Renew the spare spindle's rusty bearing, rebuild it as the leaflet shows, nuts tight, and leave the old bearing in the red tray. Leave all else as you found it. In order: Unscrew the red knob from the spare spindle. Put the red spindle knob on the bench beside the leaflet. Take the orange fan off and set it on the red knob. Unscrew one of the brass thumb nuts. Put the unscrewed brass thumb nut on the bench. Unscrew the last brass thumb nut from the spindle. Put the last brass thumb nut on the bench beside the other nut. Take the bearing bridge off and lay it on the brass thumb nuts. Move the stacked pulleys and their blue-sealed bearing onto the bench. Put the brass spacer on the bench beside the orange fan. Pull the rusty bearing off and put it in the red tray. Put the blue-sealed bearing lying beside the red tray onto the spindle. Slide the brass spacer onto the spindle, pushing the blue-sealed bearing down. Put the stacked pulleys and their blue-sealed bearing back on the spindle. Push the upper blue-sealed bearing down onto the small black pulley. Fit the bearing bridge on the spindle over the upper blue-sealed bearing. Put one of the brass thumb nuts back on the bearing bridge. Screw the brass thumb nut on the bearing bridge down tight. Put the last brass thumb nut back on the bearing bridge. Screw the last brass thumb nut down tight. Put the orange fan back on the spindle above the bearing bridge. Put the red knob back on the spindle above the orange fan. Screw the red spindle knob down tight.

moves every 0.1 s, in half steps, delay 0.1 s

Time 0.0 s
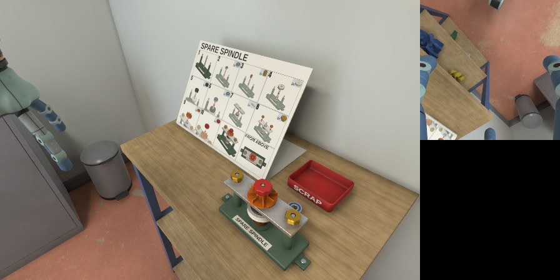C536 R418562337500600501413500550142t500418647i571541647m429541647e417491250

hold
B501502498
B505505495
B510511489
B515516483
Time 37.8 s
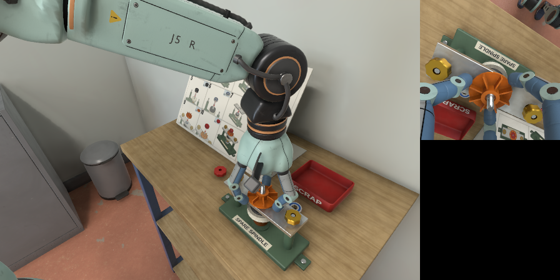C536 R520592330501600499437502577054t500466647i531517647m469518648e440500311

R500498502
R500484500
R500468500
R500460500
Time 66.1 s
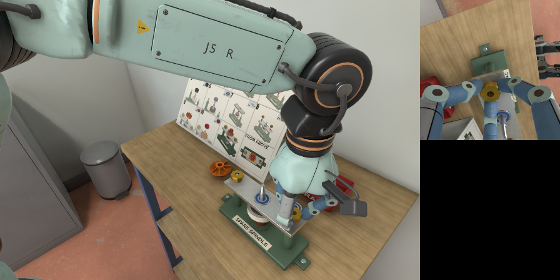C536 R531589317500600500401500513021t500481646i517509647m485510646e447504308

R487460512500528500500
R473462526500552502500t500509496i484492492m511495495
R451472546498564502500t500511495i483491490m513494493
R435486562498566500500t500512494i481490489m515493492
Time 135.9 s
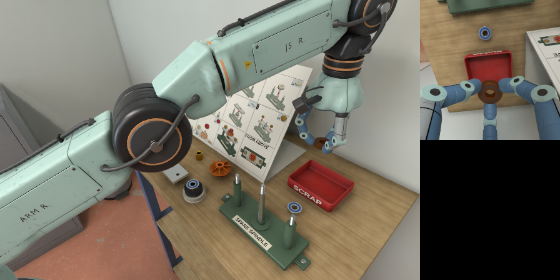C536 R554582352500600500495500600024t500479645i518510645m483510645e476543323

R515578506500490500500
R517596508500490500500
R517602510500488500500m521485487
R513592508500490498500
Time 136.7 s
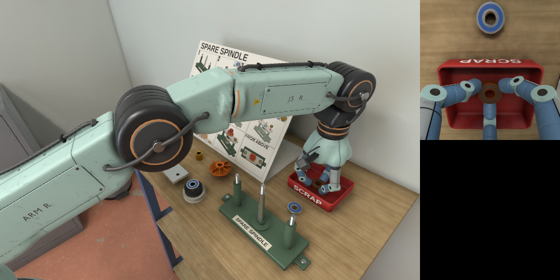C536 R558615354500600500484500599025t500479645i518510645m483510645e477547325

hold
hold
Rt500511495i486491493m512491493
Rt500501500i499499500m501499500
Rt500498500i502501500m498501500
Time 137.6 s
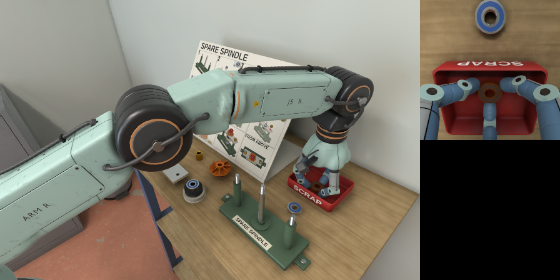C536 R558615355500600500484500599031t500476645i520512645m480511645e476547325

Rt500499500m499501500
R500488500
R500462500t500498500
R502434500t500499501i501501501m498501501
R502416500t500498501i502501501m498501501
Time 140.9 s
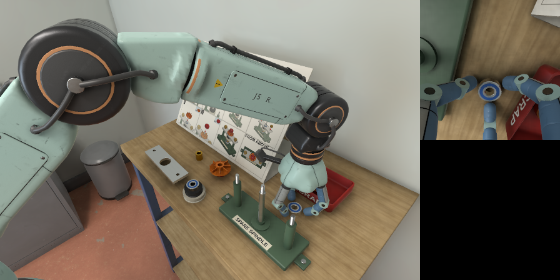C536 R541616341500600500587500549039t500472647i524513646m476514646e463522319

hold
Rt500507500i496498501m504497501
Rt500513500i490495501m509494501
Rm510494500
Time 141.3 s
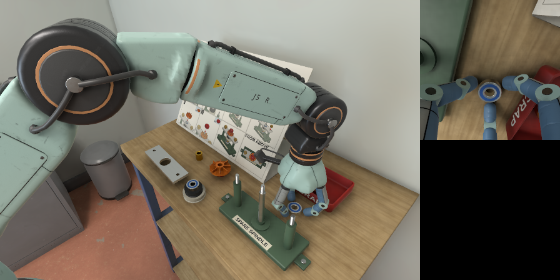C536 R541616341500600500587500549032t500478647i521512647m478513647e463522319

Rt500504498i495497498m505497498
Rt500506496i491495495m509495495
Rt500510494i486492492m514492492
R500504500
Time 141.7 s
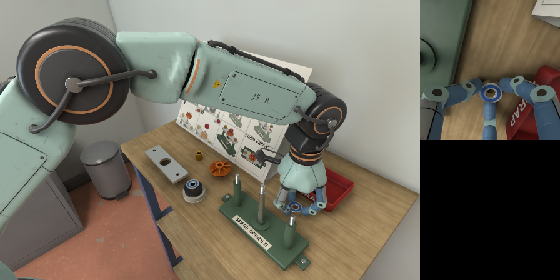C536 R541616341500600500587500549026t500480646i519511647m480511646e463522319

R500492500
R500476500
R500446500i487492493
R500420500
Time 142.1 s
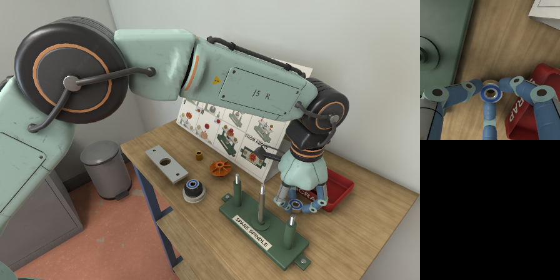C536 R541610341499600500587500549026t500481646i519511646m481511646e462520318

R498404498500496500500
R489400493500494500500
R472402485500490500500
R455414477500486500500
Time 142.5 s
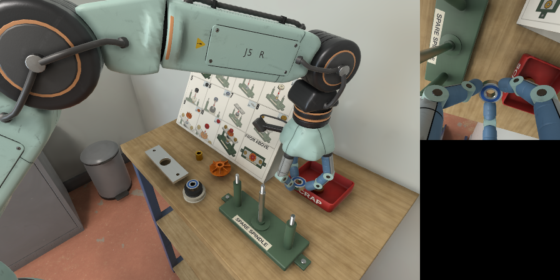C536 R538589339500600500585500553026t500481646i518510646m481511646e456513316

R436440470500484500500
R427466465500486502500
R436486468500488502500
R448498474500490502500
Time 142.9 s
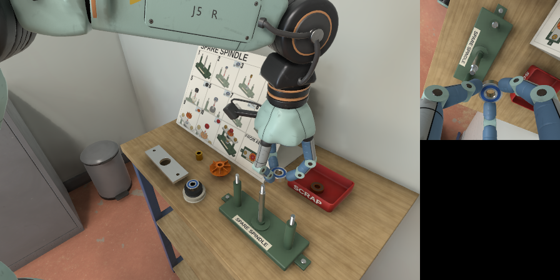C536 R524581332500600501579500562025t500481646i518510646m481511646e441501311

R470502486
hold
R502500502498500500500
R502500502
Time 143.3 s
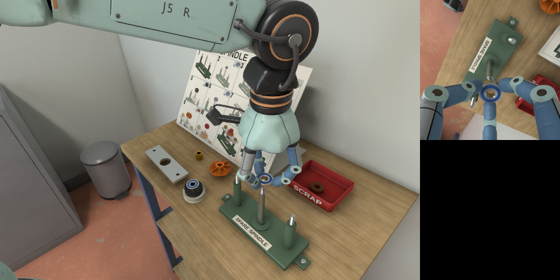C536 R520581331500600500577500564025t500481646i518510646m481511646e438499311

hold
hold
R496504499
R494510499
R496514500
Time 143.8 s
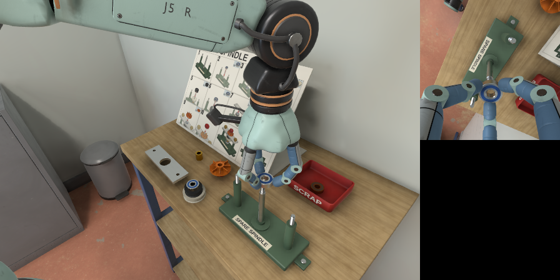C536 R520581330500600500577500564025t500481646i518510646m481511646e438499311

R498518500
R500520500
R500522500
R500520500
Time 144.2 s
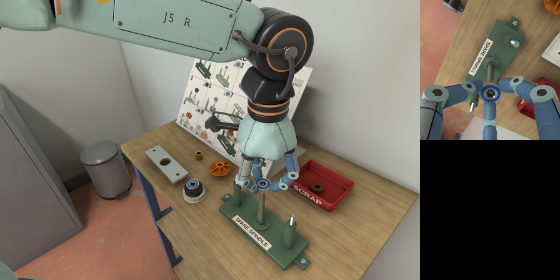C536 R519585331500600500577500564025t500481646i518510646m481511646e439500311

R500514500
hold
hold
hold
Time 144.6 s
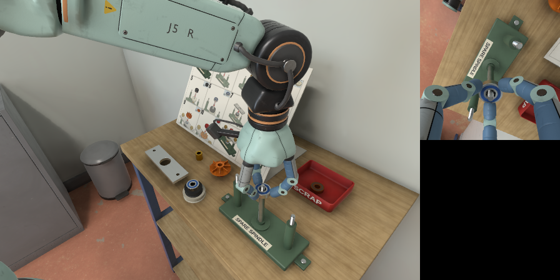C536 R519588331500600500577500564027t500480646i519511647m480511646e439500311

Rt500507497i490495496m510494496
Rt500503499i497498499m503498499
Rt500499500i501501500m499501500
Rt500497500i503502500m497502500
R500502500t500495500i504502500m496502500
Rt500492500i506504500m494504500
Ri504503500m497502500
hold
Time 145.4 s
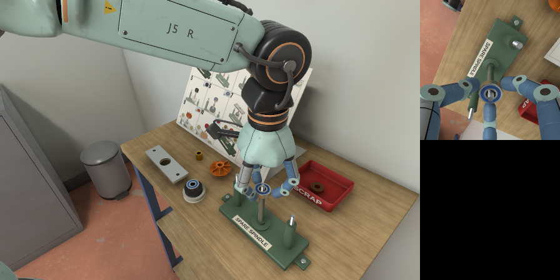C536 R519588331500600500577500564038t500473646i524513647m475514646e439500311

R500496500
R500476500
R498456502
R491456511
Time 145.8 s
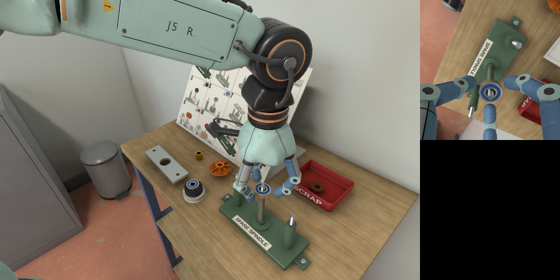C536 R519584331500600500577500564042t500471646i525515646m475515646e438499311

R485472526
R472494550
R458514572
R452526585
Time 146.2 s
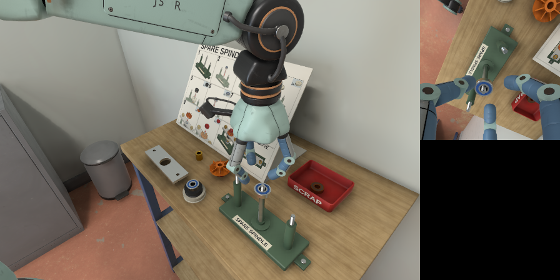C536 R515580339500600500577500564042t500471646i525515646m475515646e434498313

R452530585
R450534587
R450538585500500500500
R452542583
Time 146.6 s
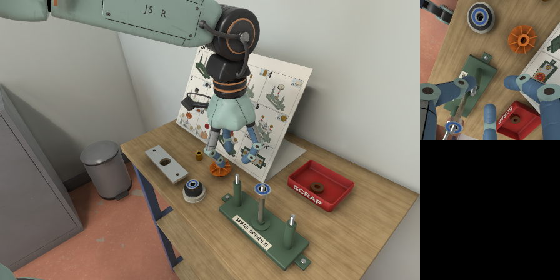C536 R504587357500600500577500564042t500471646i525515646m475515646e432498318

R452546583
R453546580
R453546580
R453546580
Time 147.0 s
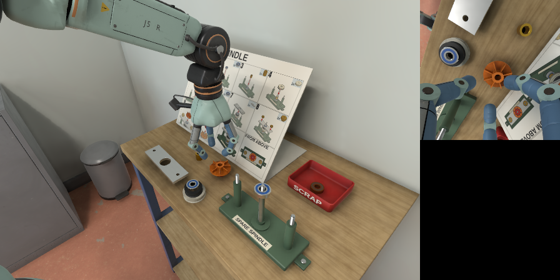C536 R494597375500600499577501563042t500471646i525515646m475515646e433501325

R455544576
R463536563
R473526546
R487514524
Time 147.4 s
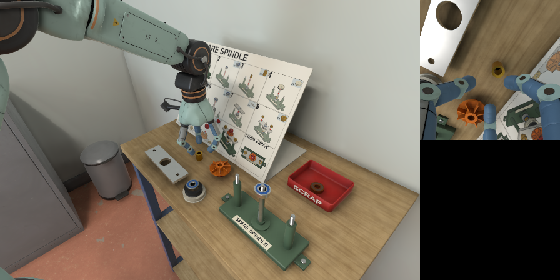C536 R485606390500600499577501564042t500471646i525515646m475515646e434505332

hold
hold
hold
R500518498
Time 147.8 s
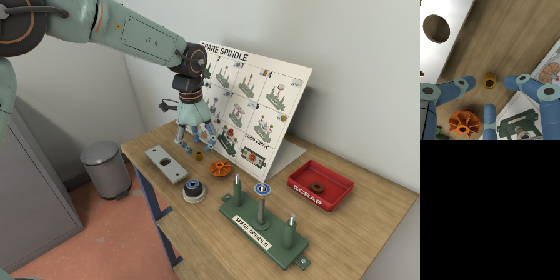C536 R484607392500600500577500564042t500471646i525515646m475515646e434505333

R500536498500500498500
R500536500
R500526500
R500514498
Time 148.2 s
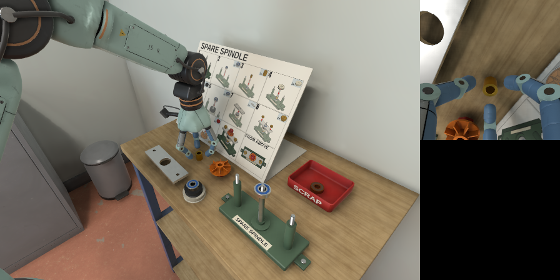C536 R484613392500600500577500563042t500471646i525515646m475515646e435507335

hold
hold
hold
Rt500506500i495497500m505497500
Rt500512500i490494500m510494500
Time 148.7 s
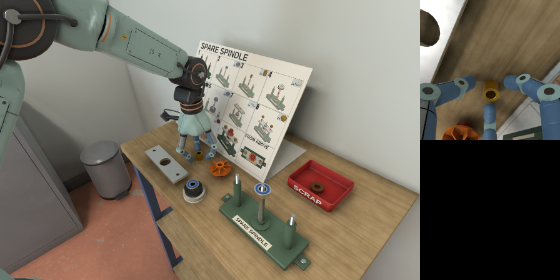C536 R484614392500600500577500564042t500471646i525515646m475515646e435507335

Rt500512500i490494500m510494500
Rt500512500i490494500m510494500
Rt500502499i498499499m502499499
Rt500504498i493496497m506496497
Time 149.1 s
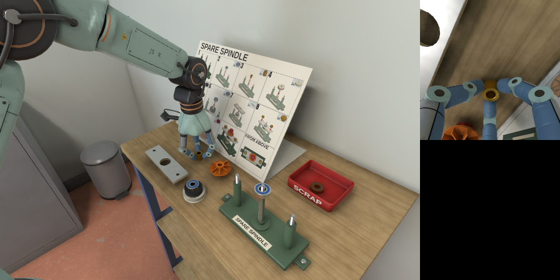C536 R484614392501600500577500564018t500484647i515509647m485509647e435507335

Rt500508495i488493493m511494493
Rt500511495i485491492m515492492
R500498500
R500488500m513493493
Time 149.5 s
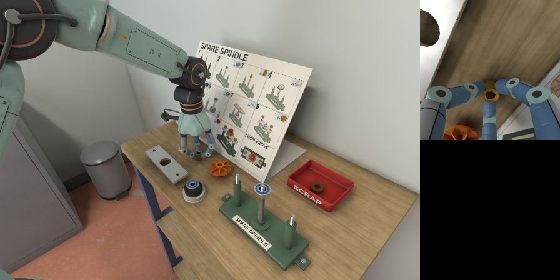C536 R484614392500600500577500564015t500485645i514508646m486508645e435507335

R502476498
R508460487
R518450470
R532446448
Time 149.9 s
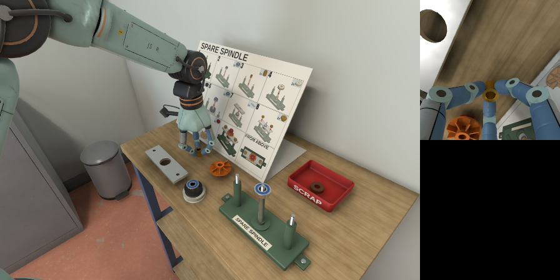C536 R485608390501600500577499564015t500485645i514508646m486507645e433504331

R540448431
R545448424
R547448422
R547450422
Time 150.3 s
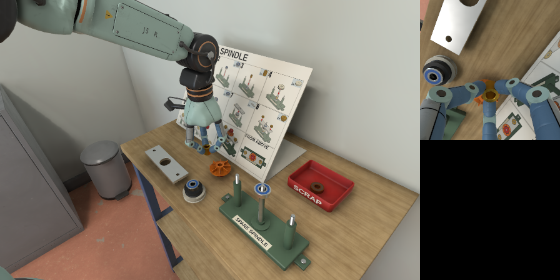C536 R494596375501600500577499564015t500485645i514508646m486507645e432500322

R547452422
R547452420
R547456420
R549462419500500500500
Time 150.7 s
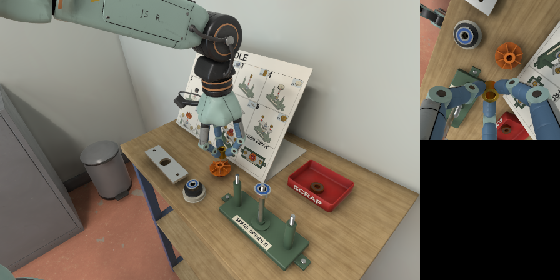C536 R504586358501600500577499564015t500485645i514508646m486507645e431498316

R550468417
R550476417
R549484419
R540494433
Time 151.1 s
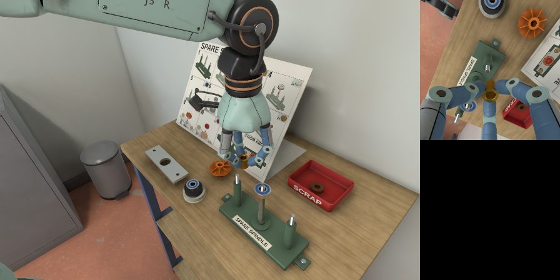C536 R515579339500600501577499564015t500485645i514508646m486507645e435498312

R528500450
R515502474
hold
hold
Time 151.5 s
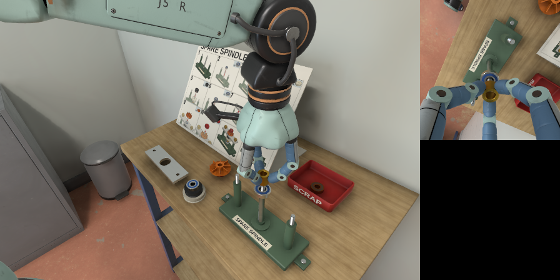C536 R520579330500600500577500564015t500485645i514508646m486507645e437499310

hold
hold
R500508500t500512494i483491490m516492491
R502514500500500502500t500520488i474486481m526487483
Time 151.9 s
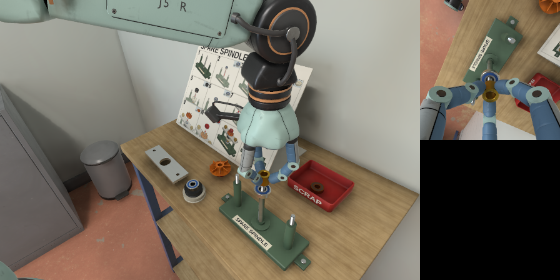C536 R520579331501600500577500564015t500485645i514508646m486507645e437499310

R502518500t500523486i471484477m529485479
R500518500i471484477
R498518500
R498518500
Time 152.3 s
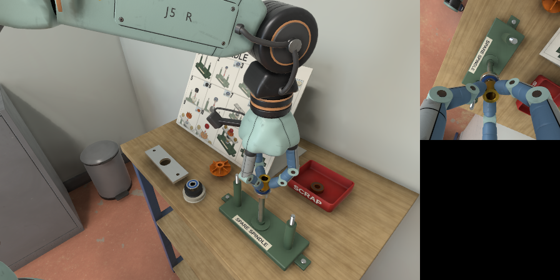C536 R520583331500600500577500564013t500487645i513507645m486507645e439500311

R500518500
R500518500
R500524500
R500530500
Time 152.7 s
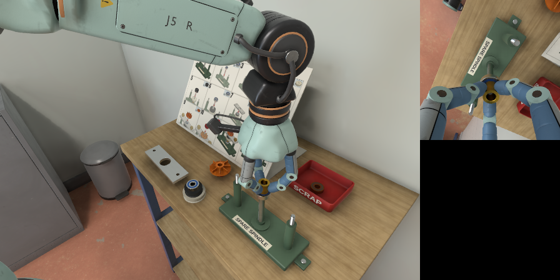C536 R520586330500600500577500564013t500487644i513508645m486507645e439500311

R500540500
R500548500t500520488i471486479m530486478
R502556500t500520488i471486480m530485479
R502558502
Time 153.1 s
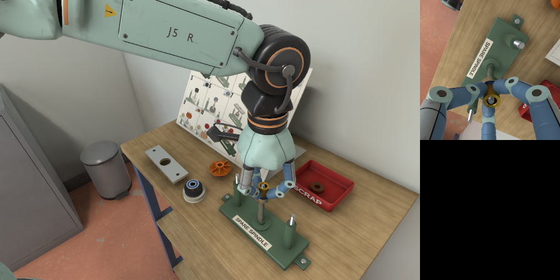C536 R520592330500600500577500564012t500487644i514505644m486506645e441501311

R502556502
R502554500
R502552500
R502550500t500522487m529486480
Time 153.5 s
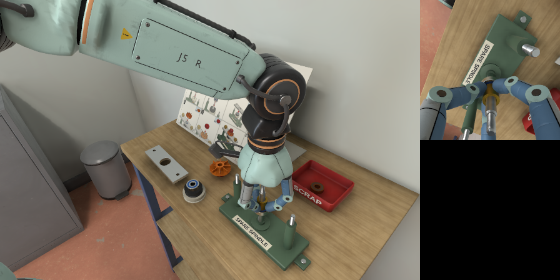C536 R520601330500600500577500564013t500487644i514504644m486505644e443503312

R502546500
R502538500
R502532500
R502532500
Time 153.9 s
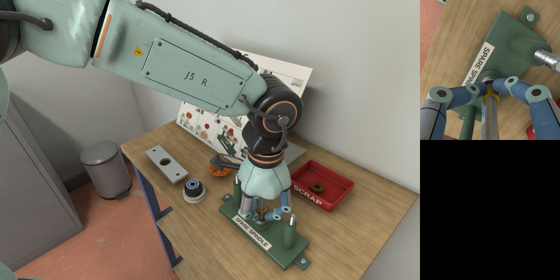C536 R520607330500600500577500564012t500487645i514504644m486505644e446504313

hold
hold
hold
R504502501500500500500
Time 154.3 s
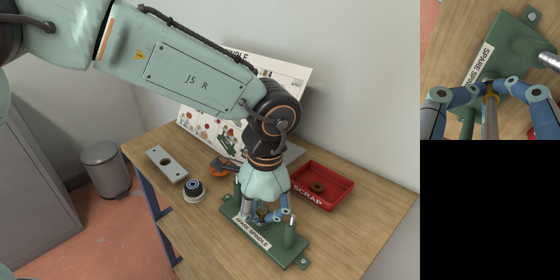C536 R520608330500600500577499564013t500487645i515504644m486505644e446504313

hold
hold
hold
R502500500
hold
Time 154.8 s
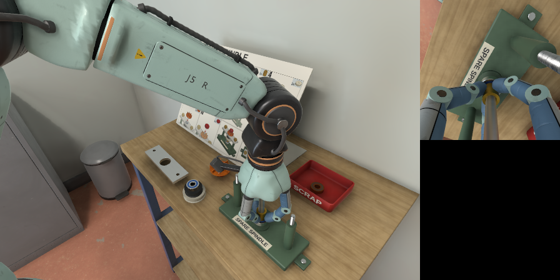C536 R520607330500600500577499564013t500486645i515504645m486505645e445504313

Ri470487479m529486479
hold
hold
R500500500
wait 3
Rt500514493i480492489m519491489
Rt500502499i496498499m504498499
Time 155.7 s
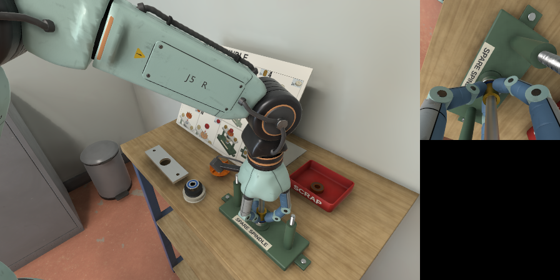C536 R520607330501600500577499564013t500487645i515504645m486505645e445504313

Rt500498500i501501500m499501500
Rt500497500i503502500m497502500
Rt500492500i506505500m493504500
Rt500477500i518514500m481513500
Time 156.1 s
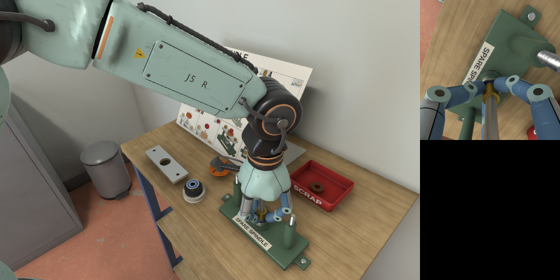C536 R520607330501600500577499564020t500482645i518506645m483507645e445504313

Rt500473501i523517501m478515501
Rt500480501i517513501m483512501
hold
Ri502502500
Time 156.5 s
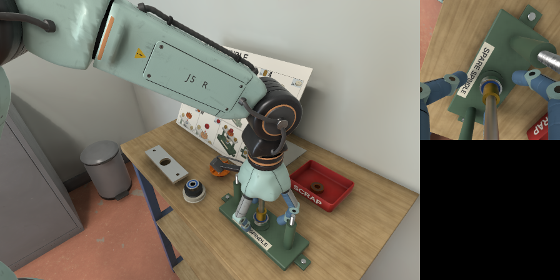C536 R520607330500600500577499564070t500457647i538521646m463521646e445504313

R500496500
R500482500
R500458500
R502426500
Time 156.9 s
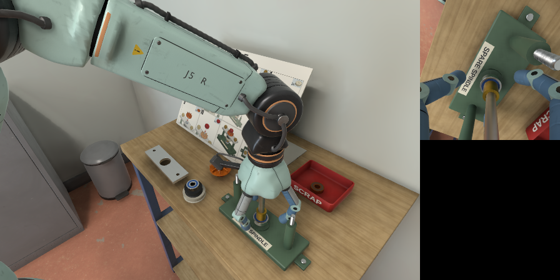C536 R520603330500600500577499564071t500457647i538522646m462522646e444503312

R502402502500500502500
R500402502
R497416504498504500500
R483440512498514500500
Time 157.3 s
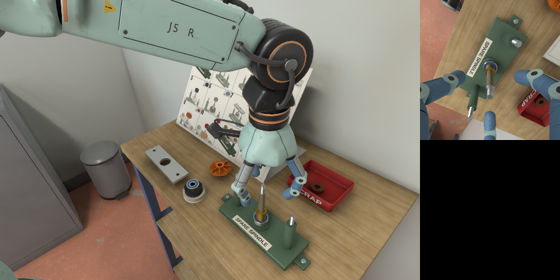C536 R520583331500600500578500563071t500456647i538522646m462522646e438499311

R465470524500522500500
R443496541500526500500
R424514556500530500500
R417524559500530502500
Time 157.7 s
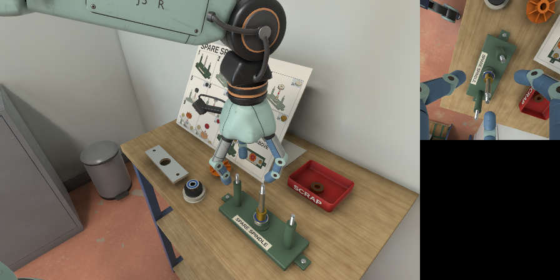C536 R508581339500600500588500547071t500456647i538522646m462522646e429495311

R419530558500530502500
R422538556500530500500
R428548551500530500500
R439564542500530502500
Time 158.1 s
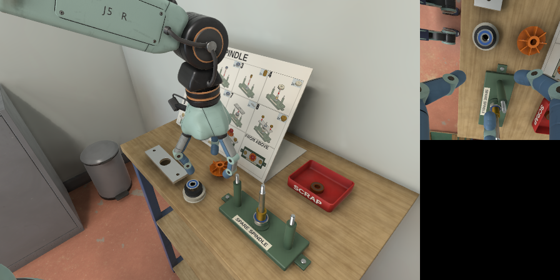C536 R491589351500600500597500526071t500456647i538522646m462522646e422493311

R450572534500528502500
R463562527500524500500
R474544517502518500500
R487520508
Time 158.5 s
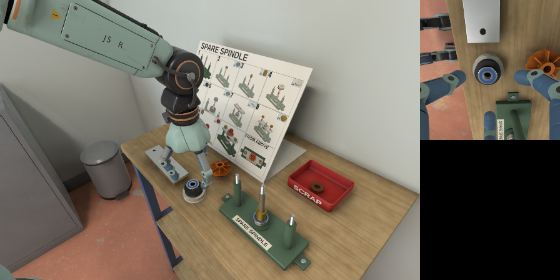C536 R483602357500600500600500508071t500456647i538522646m462522646e423494314

hold
R502498500500500500500
hold
R500500500
R500508500
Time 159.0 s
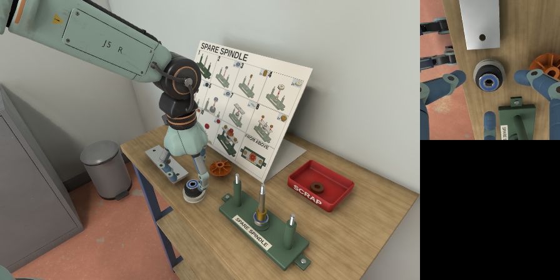C536 R482603357500600500600500507071t500456647i538522646m462522646e423494314

R500526498
R500542498
R500552498
R500550498
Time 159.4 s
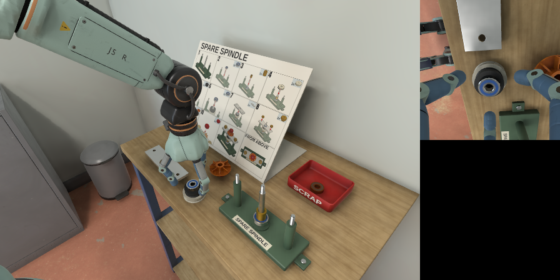C536 R482609357500600500600500507071t500456647i538522646m462522646e426496317

R500538500
R500520500
hold
R500502500
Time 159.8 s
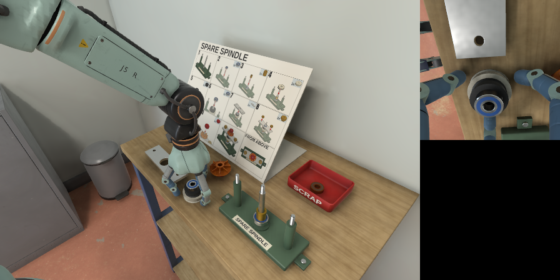C536 R482616357500600500600500507071t500456647i538522646m462522646e429497318

hold
hold
Rt500510500i492496500m508495500
Rt500512500i490494500m510494500
Rt500512500i490494500m510494500
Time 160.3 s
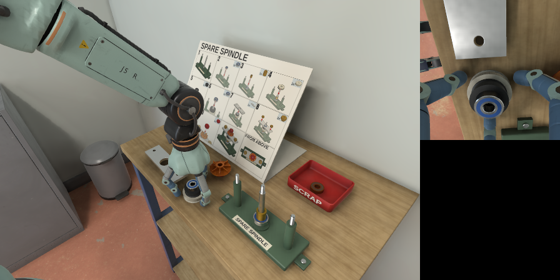C536 R482616357500600500600500507059t500464647i533519646m466519647e429497318

Rt500505500i490494500m511494500
Rt500502499i497499499m503499499
Rt500507497i491495497m510495497
Rt500513495i485492494m515492494
Rt500514495i483491493m517490493
